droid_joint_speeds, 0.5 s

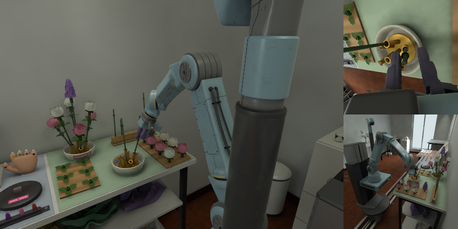R joints 3 22 -5 104 26 51 -42, 589 17 122, 32 38 -87, -3 -91 -41, 23. Torso joints 356. Base. Camera -179 392 534, 76 -55 -35, -59 -81 0

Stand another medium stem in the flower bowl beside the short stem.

[0.01, -0.10, -0.02, 0.00, -0.09, 0.11, 0.03, 0.68, 0.000, 0.000, 0.000, 0.000]
